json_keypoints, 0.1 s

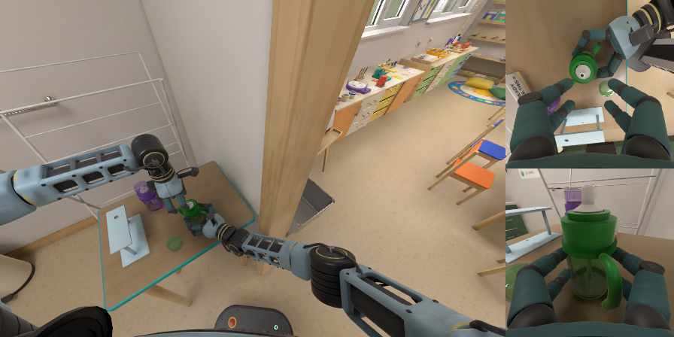R 439 261 48, 45 88 -14, 89 -46 0, 54, tips 19 -36 131, 19 35 131, -19 35 131, -19 -36 131. L 420 276 180, 1 0 -100, -89 -46 -1, 47, tips 19 32 131, 19 -31 131, -19 -31 131, -19 31 131. Base. Camera 133 8 679, 67 5 -74, 8 -100 0
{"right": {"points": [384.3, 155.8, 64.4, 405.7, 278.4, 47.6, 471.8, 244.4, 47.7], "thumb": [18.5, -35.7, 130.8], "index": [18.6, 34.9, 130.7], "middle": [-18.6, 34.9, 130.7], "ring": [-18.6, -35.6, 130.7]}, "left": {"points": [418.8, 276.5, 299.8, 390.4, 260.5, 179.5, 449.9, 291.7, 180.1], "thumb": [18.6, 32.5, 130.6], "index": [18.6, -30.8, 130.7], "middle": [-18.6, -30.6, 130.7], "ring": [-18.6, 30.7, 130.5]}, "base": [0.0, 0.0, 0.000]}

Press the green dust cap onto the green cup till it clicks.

{"right": {"points": [384.2, 156.2, 64.7, 412.2, 275.4, 47.8, 465.1, 248.2, 47.9], "thumb": [18.5, -16.2, 126.8], "index": [17.6, 2.9, 121.7], "middle": [-19.6, 2.9, 121.6], "ring": [-19.6, -2.7, 119.9]}, "left": {"points": [365.8, 299.3, 276.4, 332.7, 281.2, 156.3, 399.1, 318.5, 156.5], "thumb": [18.6, 36.3, 130.5], "index": [18.6, -36.1, 131.0], "middle": [-18.6, -35.9, 130.9], "ring": [-18.6, 36.0, 130.8]}, "base": [-0.3, 0.0, 0.000]}
